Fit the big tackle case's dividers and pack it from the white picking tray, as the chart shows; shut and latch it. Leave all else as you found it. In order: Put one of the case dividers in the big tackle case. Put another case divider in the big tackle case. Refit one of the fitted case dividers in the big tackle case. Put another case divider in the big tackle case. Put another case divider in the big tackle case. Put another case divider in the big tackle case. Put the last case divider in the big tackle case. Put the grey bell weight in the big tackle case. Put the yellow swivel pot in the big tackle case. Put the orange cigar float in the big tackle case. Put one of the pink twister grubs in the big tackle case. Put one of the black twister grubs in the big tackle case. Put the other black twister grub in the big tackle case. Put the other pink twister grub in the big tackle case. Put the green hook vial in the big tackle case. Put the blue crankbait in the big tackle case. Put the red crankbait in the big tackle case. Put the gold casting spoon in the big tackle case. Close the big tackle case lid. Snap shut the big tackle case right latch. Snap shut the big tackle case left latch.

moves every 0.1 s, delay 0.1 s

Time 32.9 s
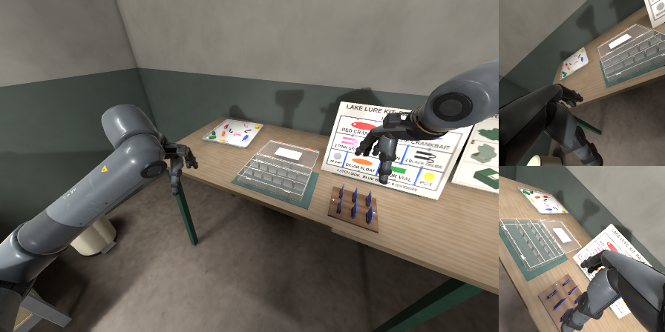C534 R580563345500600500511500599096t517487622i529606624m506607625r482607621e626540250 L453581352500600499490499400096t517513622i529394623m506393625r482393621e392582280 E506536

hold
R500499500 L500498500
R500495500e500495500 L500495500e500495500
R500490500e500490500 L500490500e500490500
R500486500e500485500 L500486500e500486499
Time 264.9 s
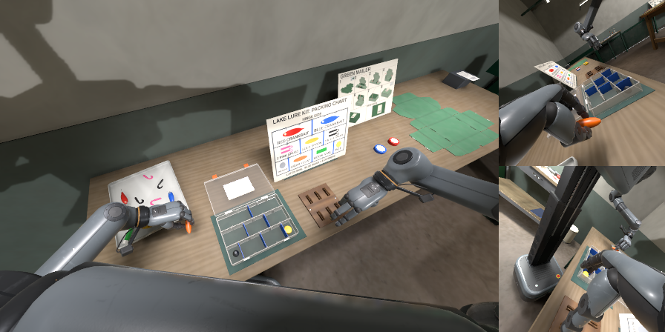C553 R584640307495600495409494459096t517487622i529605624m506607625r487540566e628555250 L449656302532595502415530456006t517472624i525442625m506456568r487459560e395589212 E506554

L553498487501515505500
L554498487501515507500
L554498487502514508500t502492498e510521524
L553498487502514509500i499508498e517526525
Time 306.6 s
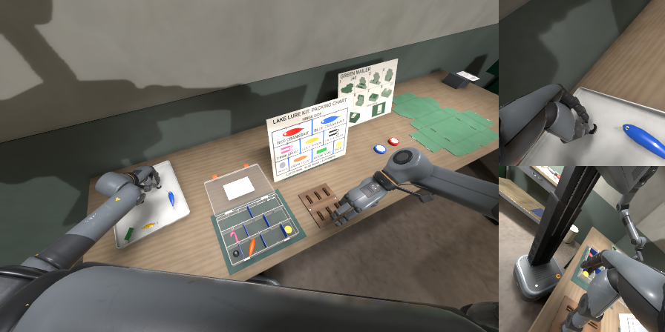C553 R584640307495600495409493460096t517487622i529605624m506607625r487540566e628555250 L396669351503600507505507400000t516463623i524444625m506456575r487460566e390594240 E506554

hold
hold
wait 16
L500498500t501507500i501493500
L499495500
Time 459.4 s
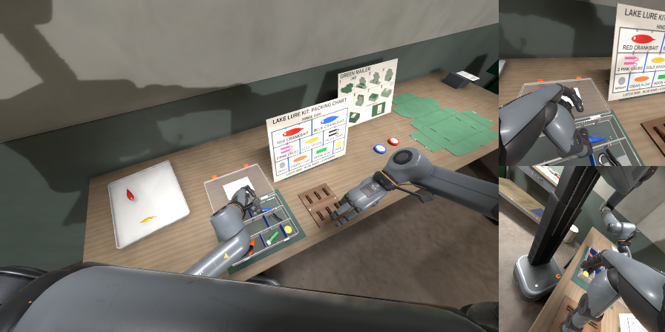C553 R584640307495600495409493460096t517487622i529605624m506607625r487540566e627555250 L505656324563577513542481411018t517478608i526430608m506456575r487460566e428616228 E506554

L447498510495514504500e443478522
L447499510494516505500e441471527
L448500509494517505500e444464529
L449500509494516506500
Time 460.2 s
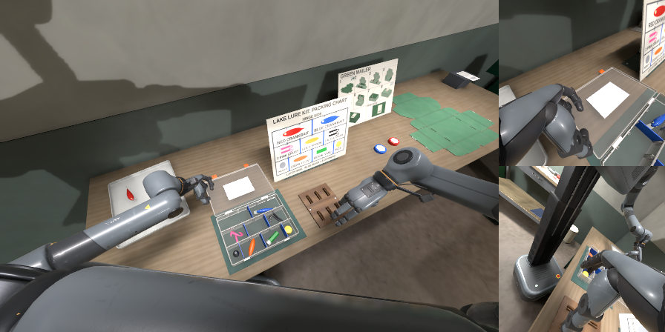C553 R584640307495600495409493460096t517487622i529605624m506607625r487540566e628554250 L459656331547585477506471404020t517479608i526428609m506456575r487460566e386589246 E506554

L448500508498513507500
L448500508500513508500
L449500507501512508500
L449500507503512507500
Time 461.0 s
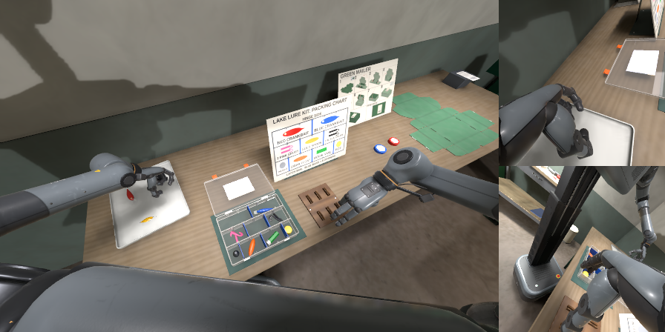C553 R584640307495600495409493460096t517487622i529605624m506607625r487540566e628554250 L414656337518594470477475406020t517479608i526428609m506456575r487460566e375560255 E506554

L447500506508511506500
L448500506510512505500
L448500506511512505500
L448501506511511504500
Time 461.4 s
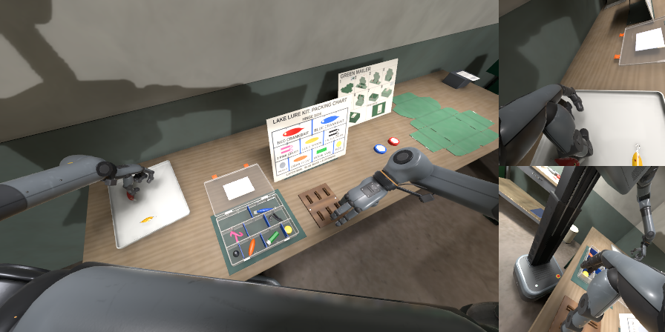C553 R584640307495600495409493460096t517487622i529605624m506607625r487540566e628554250 L391656340507598481463485408020t517479608i526428609m506456575r487460566e374556254 E506554

L449501505511511503500
L453501505511511502500
L459503504509509502500e505522501
L467506504506506501500e506519507
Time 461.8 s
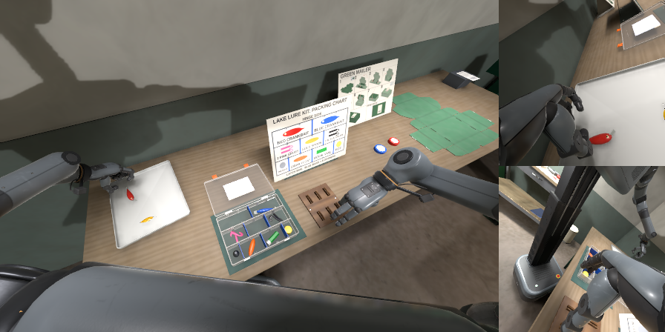C553 R584640307495600495409493460096t517487622i529605624m506607625r487540566e628554250 L370656343501600496450497414020t517479608i526428609m506456575r487460566e375563251 E506554

L477510504
L489512502
L497512501
L499510500
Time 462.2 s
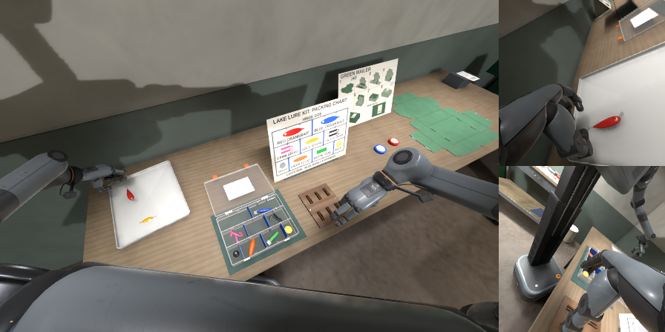C553 R584640307495600495409493460096t517487622i529605624m506607625r487540566e628555250 L362661344501600500447500415020t517479608i526428609m506456575r487460566e378571254 E506554

L500508500
hold
hold
hold
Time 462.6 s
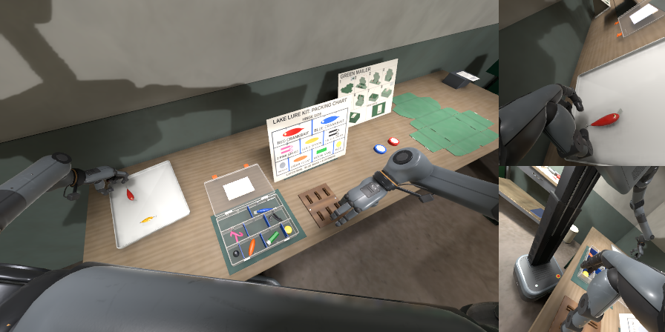C553 R584640307495600495409493460096t517487622i529605624m506607625r487540566e628555250 L361664344501600500447500415020t517479608i526428609m506456575r487460566e379573256 E506554

hold
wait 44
L507507495t501499500i500501500
L514515491500499500500
L518521488
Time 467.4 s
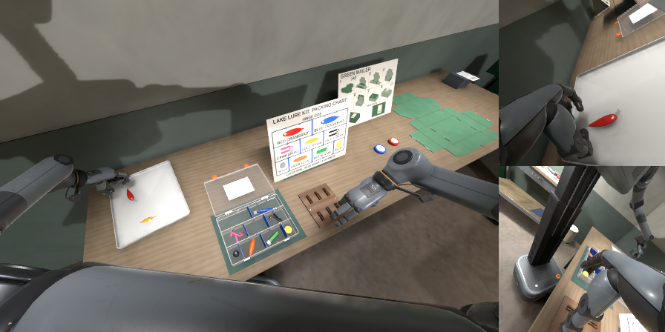C553 R584640307495600495409493460096t517487622i529605624m506607625r487540566e628555250 L363666342501600499447500415019t517478608i526429609m506456575r487460566e379573255 E506554

L518522489500499500500
L514523492500499500500
L508522495
L503518499
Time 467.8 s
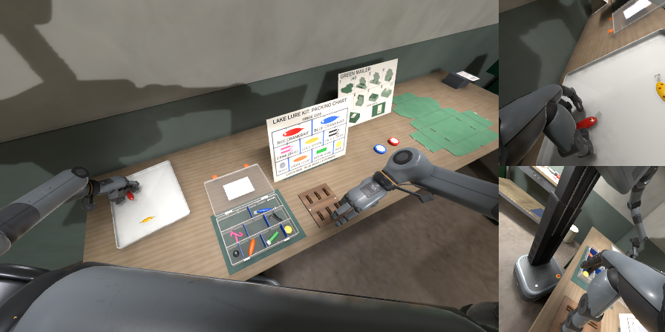C553 R584640307495600495409493459096t517487622i529605624m506607625r487540566e628555250 L370675339500600499448500415018t518478608i526429609m506456575r487460566e380577252 E506554

L500513500
L500507500
Lt499500500
hold
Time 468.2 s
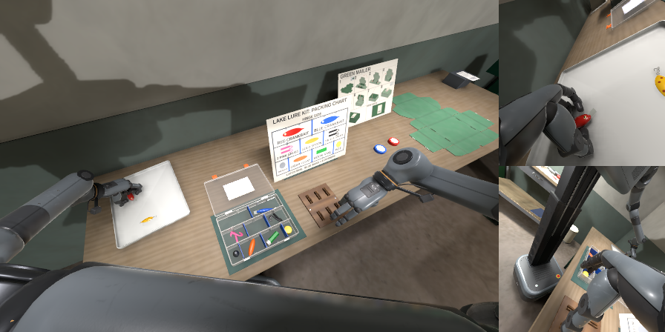C553 R584640307495600495409493460096t517487622i529605624m506607625r487540566e627555250 L370679339500600500448500415018t518478608i526430609m506456575r487460566e382581253 E506554

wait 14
Lt500498501i500502501
Lt500495500i500505500
hold
Li500505500
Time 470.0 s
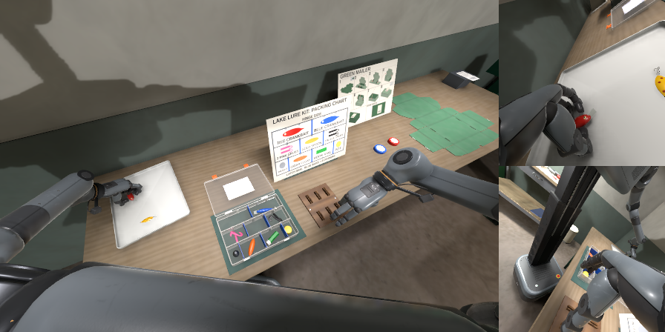C553 R584640307495600495409493459096t517487622i529605624m506607625r487540566e627555250 L370679339500600500448500415014t517475607i526433609m506456575r487460566e382581253 E506554

Li500505500
L500502499
Lt500498500i500504500
Lt500497501i500504501
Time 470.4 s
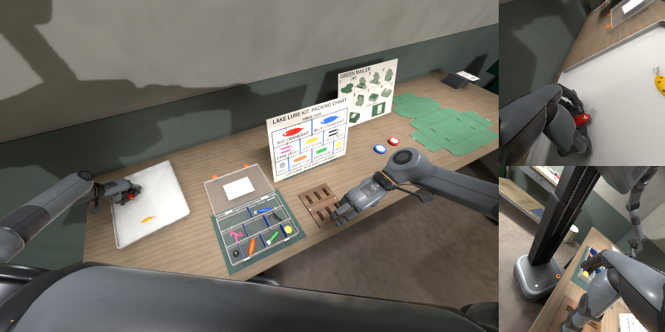C553 R584640307495600495409493460096t517487622i529605624m506607625r487540566e628555250 L370679339500600500448500415009t517473607i525438608m506456575r487460566e382581253 E506554

Lt500501500i500500501
Lt500499500i500502499m500500498r500500499
Lt501498499i500502498m500500497r500500497
Lt501496499i500503498m500500497
Li500504499m500500497r500500497
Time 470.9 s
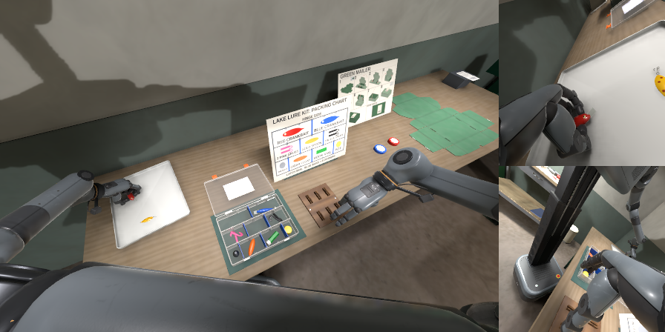C553 R584640307495600495409493460096t517487622i529605624m506607625r487540566e628555250 L370679339500600500448500415007t517471607i525439608m506456572r487460565e382581253 E506554

Lm500500497r500500497
Lm500500497
Lm500500497r500500497
hold
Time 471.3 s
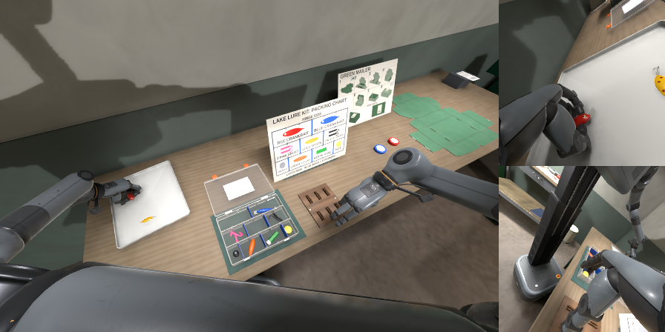C553 R584640307495600495409493460096t517487622i529605624m506607625r487540566e627555250 L370679339500600500448500415007t517471607i525440609m506456569r487460561e382581253 E506554

Lm500500497r500499498
hold
hold
Lr500499499
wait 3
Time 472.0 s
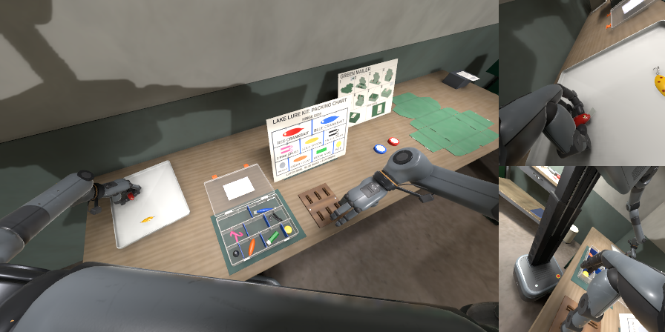C553 R584640307495600495409493460096t517487622i529605624m506607625r487540566e628555250 L370679339500600500448500415007t518471607i525440609m506456565r487458558e382581253 E506554

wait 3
L500498499
L500492499
L500482500t500498499i500503498
L500473500500499500500t500499500i500502499m500500501r500500501e489477493
L500464500497495500500m500500502r500501502e486466495
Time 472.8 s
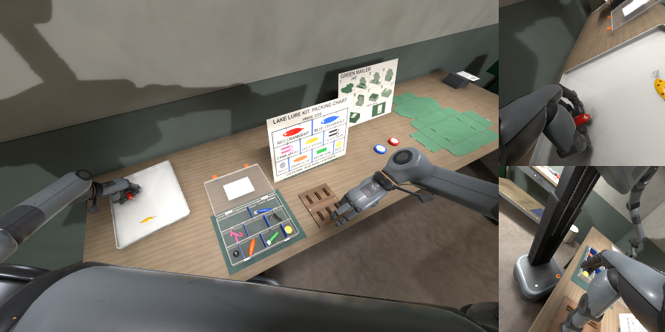C553 R585640307495600495409493460096t517487622i529605624m506607625r487540566e628554250 L370676338500600499448500415007t517471607i525440609m506456565r487458558e380578251 E506554

L503458500493491499500e486455498
L512456498490488498500m500500502e488447501
L525461495488486497500i500503499r500500501e492445506
L538476492488485495500t500497499i500504499e496454509
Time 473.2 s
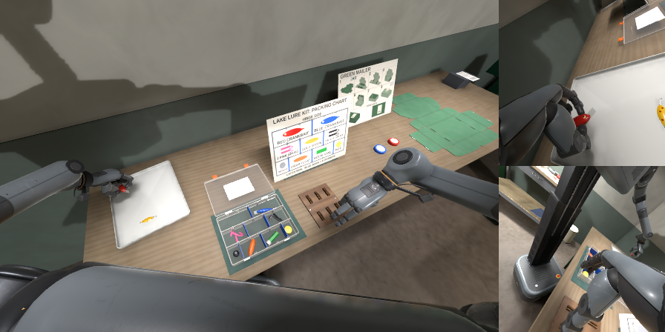C553 R585640307495600495409493460096t517487622i529605624m506607625r487540566e628555250 L372659338502600491459493409007t517471608i525439609m506456568r487459560e375560250 E506554

L546490490489484494500m500500499r500500499e500469509
L550496490490484494500t501496499i500505498m500500498
L550499489491484493500r500499498
L550500488492484492500m500499498
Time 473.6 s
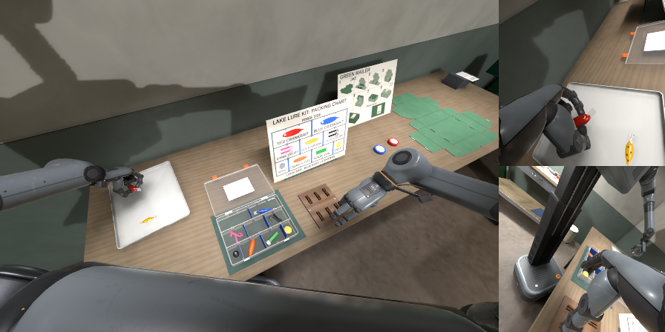C553 R584641307495600495409493459096t517487622i529605624m506607625r487540566e627555250 L391653334512596477479480404007t517471608i525440609m506456567r487459560e374545253 E506554

L550499489494484492500
L550499489495484492500
L551500488497483491500
L551500488499483491500
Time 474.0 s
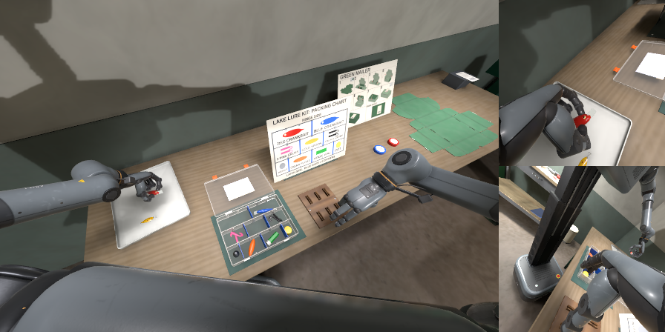C553 R584641307495600495409493459096t517487622i529605624m506607625r487540566e628555250 L413652329529592472498471404007t517471608i525440609m506455565r487458558e374546252 E506554

L550500487500483491500
L549499487501483492500
L549499487503482493500
L551499487505481493500
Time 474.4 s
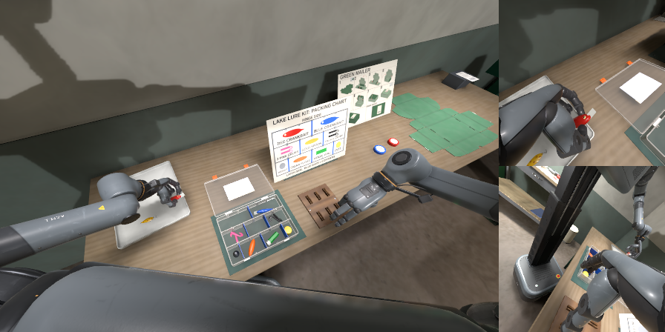C553 R585641307495600495409493459096t517487622i529605624m506607625r487540566e628555250 L436652324546587481518469407007t517471608i525440609m506455565r487458558e375562242 E506554

L551499486505481493500
L551499486506481494500e542562462
L550500487507480496500i500504498e551557463
L550500487508479496500m500501501e560550464
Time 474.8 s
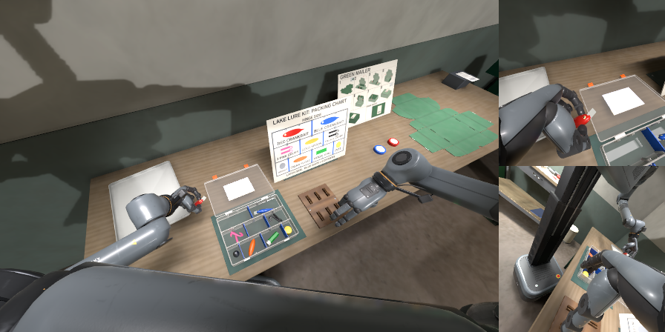C553 R585641307495600495409494460096t517487622i529605624m506607625r487540566e628555250 L458651319557582501541473413007t517471608i525440609m506455565r487458558e388588225 E506554

L549499488508480497500e564538467
L547501487507482497500r500501501e562528472
L541502489506485498500t501497499i500503499m500500501e553518480
L531506492504490499500m500500502r500501502e537511489
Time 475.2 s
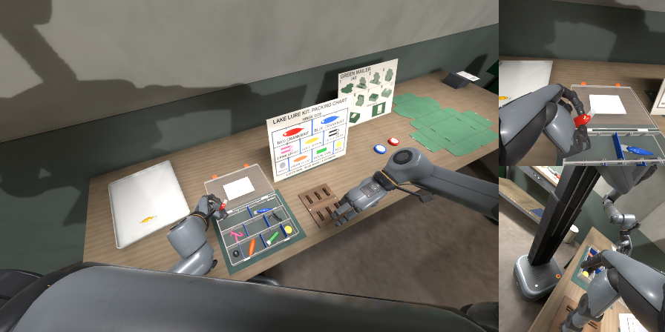C553 R584640307495600495409494460096t517487622i529605624m506607625r487540566e628554250 L479651314556578527564479426007t517471608i525440609m506456566r487458559e414605211 E506554

L522509495503496499500
L511511498t500497499
L503511499500500500500
L500509500
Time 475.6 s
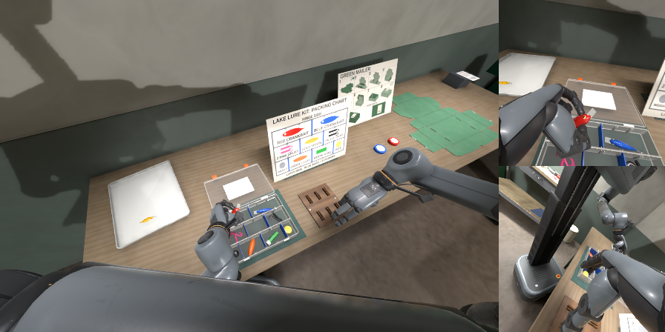C553 R584640307495600495409493459096t517487622i529605624m506607625r487540566e627554250 L489654311554576535571482432007t517471608i525440609m506456568r487459560e425608208 E506554

L500506500
L500503500
hold
hold
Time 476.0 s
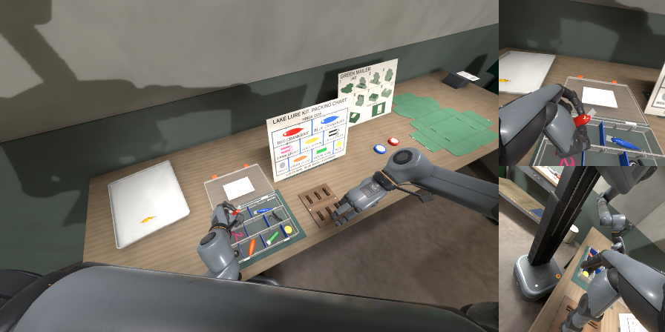C553 R584640307495600495409493459096t517487622i529605624m506607625r487540566e628555250 L489657311554577535571482432007t516471608i525440609m506456568r487459561e426608208 E506554

hold
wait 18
L500508500
L501517500
L501520500
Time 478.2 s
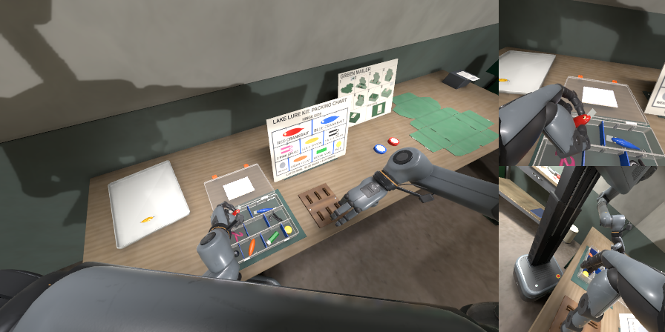C553 R584640307495600495409493460096t517487622i529605624m506607625r487540566e628555250 L489658311554577535571482432007t516471608i525440609m506456568r487459561e426608208 E506554

L500518500e499502504
L500514500
L500511499
L499506500t501499500i500501500
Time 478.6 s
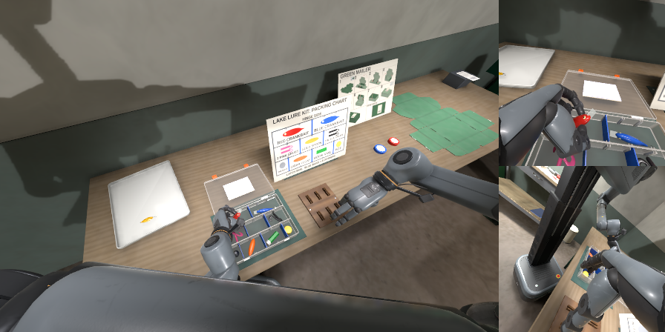C553 R584640307495600495409493460096t517487622i529605624m506607625r487540566e628554250 L490666311554577535571482432007t516471608i525440609m506456568r487459561e426609210 E506554

Lt500501500i500499500
L500500500t500502500i500499500
Lt500502500i500498500
Lt500503500i500497500
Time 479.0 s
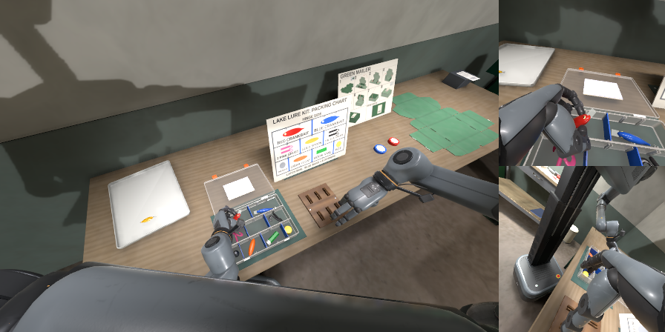C553 R584640307495600495409493460096t517487622i529605624m506607625r487540566e628554250 L489667311554577535571482432009t516472608i525439610m506456568r487459561e426609210 E506554

Lt500505500i501493499m500500501r500500501
Lt501505500i501492499m500500504r500501503
Lt501502500m500500505r500501504
Lm500500505r500500504
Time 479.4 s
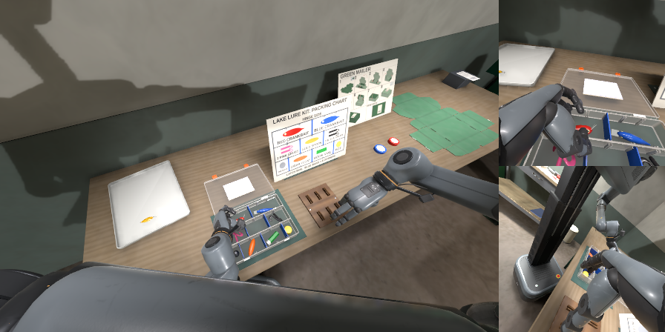C553 R584640307495600495409493460096t517487622i529605624m506607625r487540566e628554250 L490667311554577535571482432017t517477608i526432609m506456569r487459562e426609210 E506554

Lr500500503
hold
Lr500500501
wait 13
L500494500
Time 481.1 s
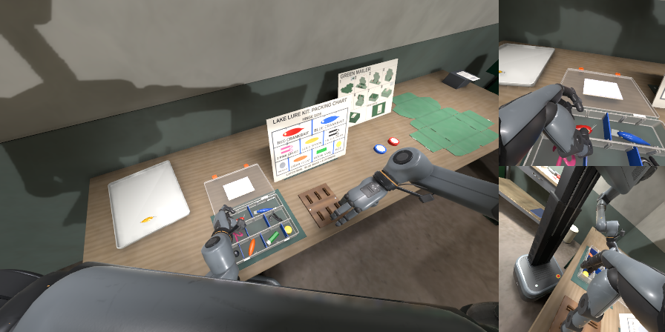C553 R584640307495600495409493460096t517487622i529605624m506607625r487540566e628554250 L490667311554577535571482432018t517478608i526429609m506456574r487460566e426609210 E506554

L499487499
L494479499
L485474499t500497500i500503500
L470477499498501503500t500498499i500502499e478489495
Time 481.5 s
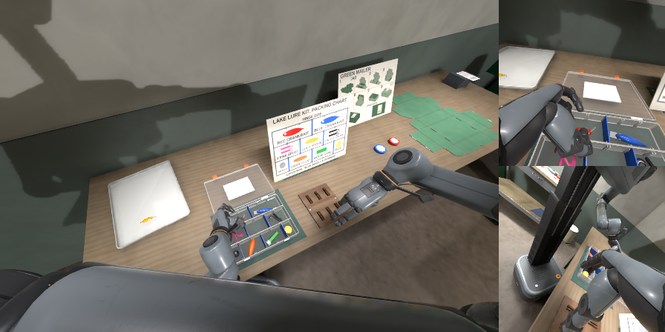C553 R584640307495600495409493460096t517487622i529605624m506607625r487540566e628554250 L488662311554577535571482432018t517478608i526429609m506456574r487460566e425608208 E506554

L456485499496501506500t500498500i500502500e470485497
L449493499495502509500t500499500i500501500e468483499
L446497499494502510500t500497499i500503499m500500497r500500498e469482500
L446500499493502511500t500501500i500501500m500500501r500500501e469481501
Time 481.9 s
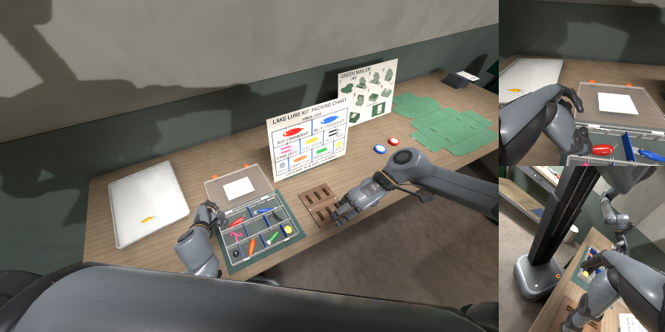C553 R584640307495600495409493460096t517487622i529605624m506607625r487540566e628555250 L472655311548582530571484431015t517475608i526432609m506456574r487460566e414602207 E506554

L447500499493502511500t500501500m500500501r500500501e471479502
L446500498494502511500i500499501e472477502
L446500499494502511500e473476502
L446500499494502511500e475475504
